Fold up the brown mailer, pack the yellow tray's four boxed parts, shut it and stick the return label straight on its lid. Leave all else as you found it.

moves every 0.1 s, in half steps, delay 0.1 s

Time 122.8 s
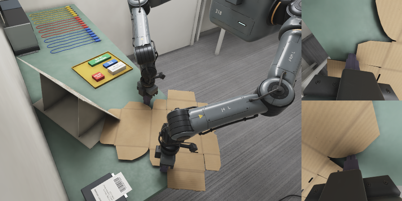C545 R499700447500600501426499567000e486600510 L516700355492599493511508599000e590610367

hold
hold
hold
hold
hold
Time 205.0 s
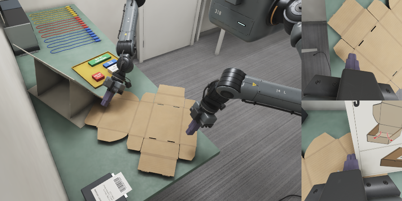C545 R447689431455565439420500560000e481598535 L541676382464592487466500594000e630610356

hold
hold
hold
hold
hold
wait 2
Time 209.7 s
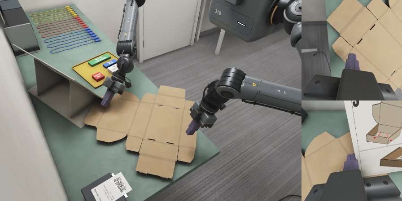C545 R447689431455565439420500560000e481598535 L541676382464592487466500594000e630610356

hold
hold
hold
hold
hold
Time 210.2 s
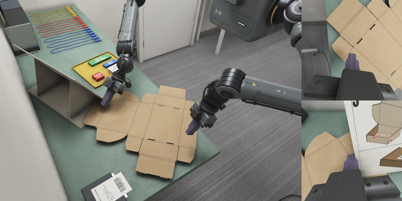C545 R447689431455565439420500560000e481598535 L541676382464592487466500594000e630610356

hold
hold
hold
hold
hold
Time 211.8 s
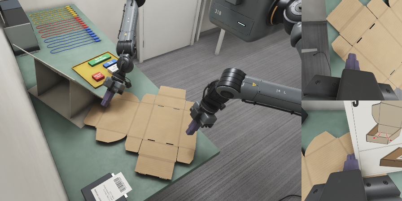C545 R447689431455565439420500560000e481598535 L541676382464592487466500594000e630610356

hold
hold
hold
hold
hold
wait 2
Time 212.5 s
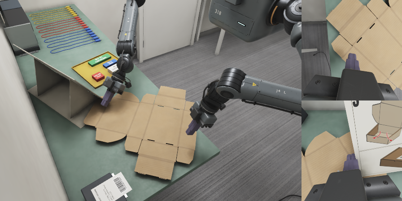C545 R447689431455565439420500560000e481598535 L541676382464592487466500594000e630610356

hold
hold
hold
hold
hold
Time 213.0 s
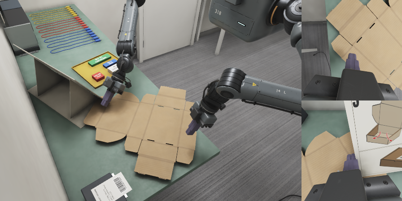C545 R447689431455565439420500560000e481598535 L541676382464592487466500594000e630610356

hold
hold
hold
hold
hold
hold
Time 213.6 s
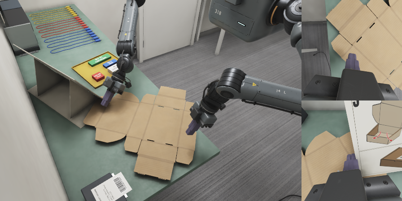C545 R447689431455565439420500560000e481598535 L541676382464592487466500594000e630610356

hold
hold
hold
hold
hold
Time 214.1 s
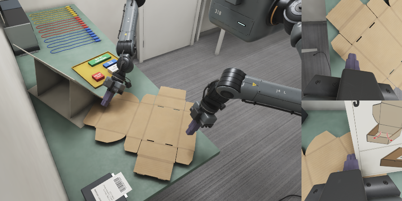C545 R447689431455565439420500560000e481598535 L541676382464592487466500594000e630610356

hold
hold
hold
hold
hold
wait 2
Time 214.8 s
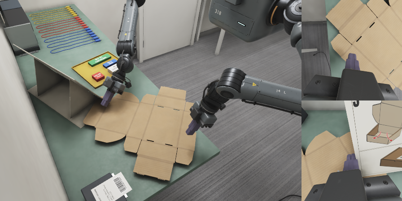C545 R447689431455565439420500560000e481598535 L541676382464592487466500594000e630610356

hold
hold
hold
hold
hold
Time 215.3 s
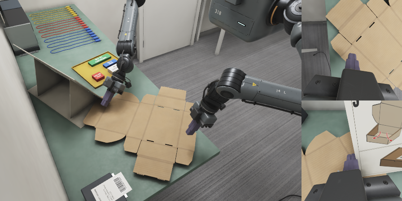C545 R447689431455565439420500560000e481598535 L541676382464592487466500594000e630610356

hold
hold
hold
hold
hold
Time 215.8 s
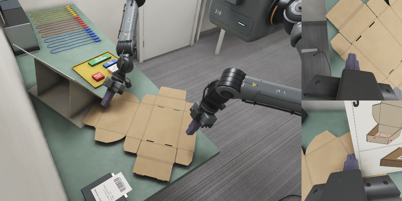C545 R447689431455565439420500560000e481598535 L541676382464592487466500594000e630610356

hold
hold
hold
hold
hold
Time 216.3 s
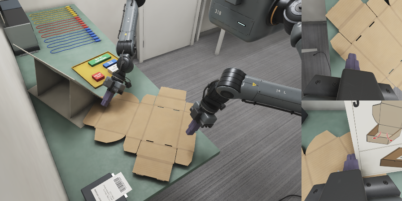C545 R447689431455565439420500560000e481598535 L541676382464592487466500594000e630610356

hold
hold
hold
hold
hold
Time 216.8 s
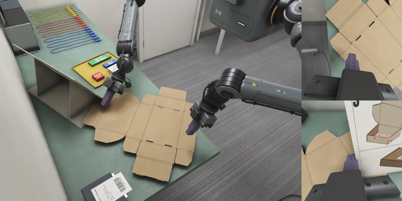C545 R447689431455565439420500560000e481598535 L541676382464592487466500594000e630610356

hold
hold
hold
hold
hold
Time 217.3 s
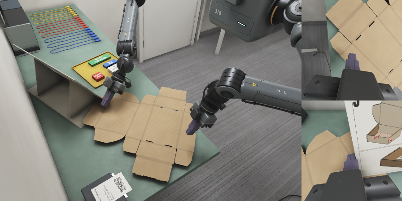C545 R447689431455565439420500560000e481598535 L541676382464592487466500594000e630610356

hold
hold
hold
hold
hold
hold
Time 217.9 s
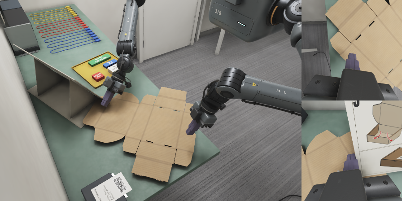C545 R447689431455565439420500560000e481598535 L541676382464592487466500594000e630610356

hold
hold
hold
hold
hold
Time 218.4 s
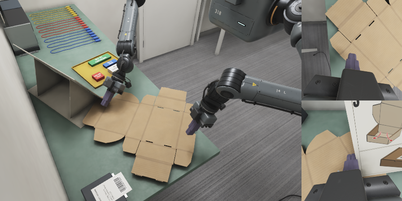C545 R447689431455565439420500560000e481598535 L541676382464592487466500594000e630610356

hold
hold
hold
hold
hold
hold
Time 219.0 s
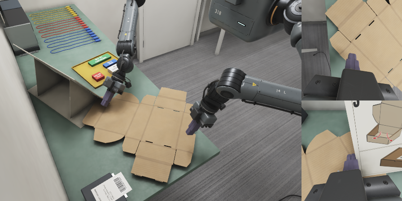C545 R447689431455565439420500560000e481598535 L541676382464592487466500594000e630610356

hold
hold
hold
hold
hold
hold
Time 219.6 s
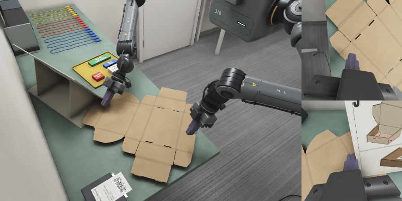C545 R447689431455565439420500560000e481598535 L541676382464592487466500594000e630610356

hold
hold
hold
hold
hold
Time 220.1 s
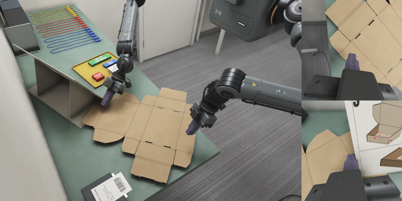C545 R447689431455565439420500560000e481598535 L541676382464592487466500594000e630610356

hold
hold
hold
hold
hold
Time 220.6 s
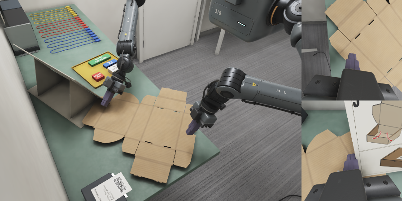C545 R447689431455565439420500560000e481598535 L541676382464592487466500594000e630610356

hold
hold
hold
hold
hold
hold
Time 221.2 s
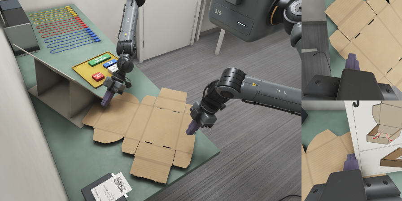C545 R447689431455565439420500560000e481598535 L541676382464592487466500594000e630610356

hold
hold
hold
hold
hold
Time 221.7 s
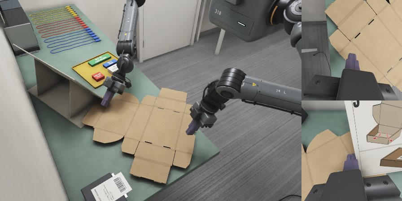C545 R447689431455565439420500560000e481598535 L541676382464592487466500594000e630610356

hold
hold
hold
hold
hold
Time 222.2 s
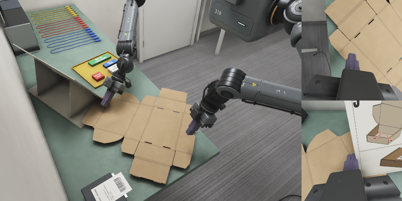C545 R447689431455565439420500560000e481598535 L541676382464592487466500594000e630610356

hold
hold
hold
hold
hold
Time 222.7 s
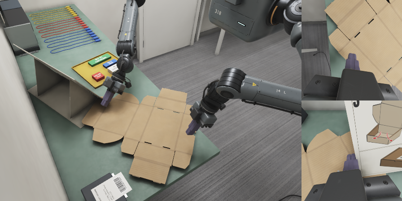C545 R447689431455565439420500560000e481598535 L541676382464592487466500594000e630610356

hold
hold
hold
hold
hold
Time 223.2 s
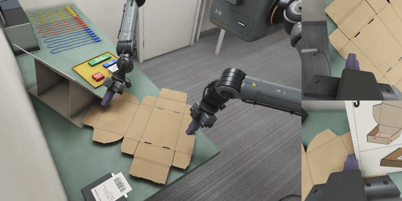C545 R447689431455565439420500560000e481598535 L541676382464592487466500594000e630610356

hold
hold
hold
hold
hold
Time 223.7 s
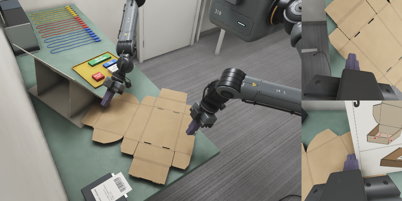C545 R447689431455565439420500560000e481598535 L541676382464592487466500594000e630610356

hold
hold
hold
hold
hold
hold
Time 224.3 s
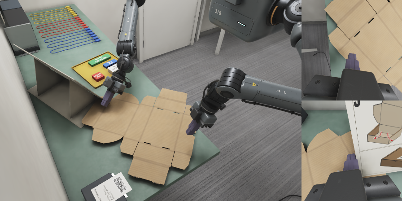C545 R447689431455565439420500560000e481598535 L541676382464592487466500594000e630610356

hold
hold
hold
hold
hold
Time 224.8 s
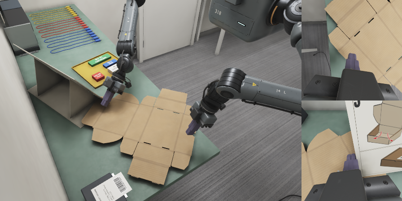C545 R447689431455565439420500560000e481598535 L541676382464592487466500594000e630610356

hold
hold
hold
hold
hold
hold
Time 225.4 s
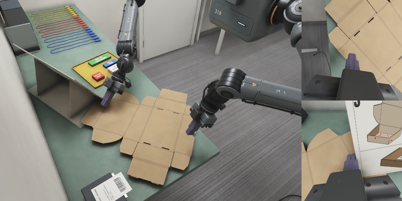C545 R447689431455565439420500560000e481598535 L541676382464592487466500594000e630610356

hold
hold
hold
hold
hold
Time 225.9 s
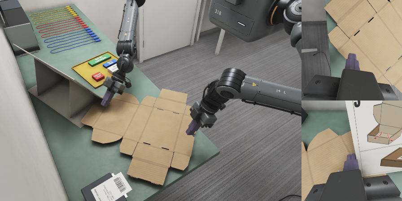C545 R447689431455565439420500560000e481598535 L541676382464592487466500594000e630610356

hold
hold
hold
hold
hold
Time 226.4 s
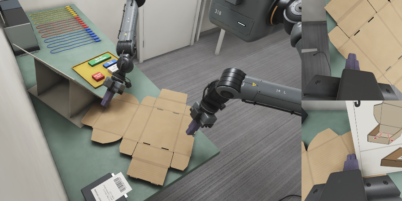C545 R447689431455565439420500560000e481598535 L541676382464592487466500594000e630610356

hold
hold
hold
hold
hold
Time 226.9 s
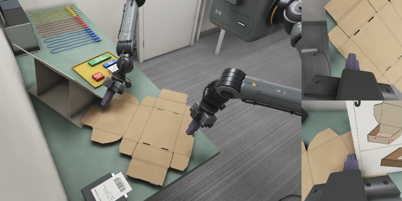C545 R447689431455565439420500560000e481598535 L541676382464592487466500594000e630610356

hold
hold
hold
hold
hold
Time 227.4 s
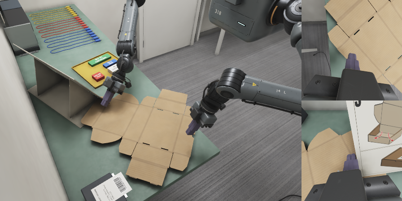C545 R447689431455565439420500560000e481598535 L541676382464592487466500594000e630610356

hold
hold
hold
hold
hold
hold
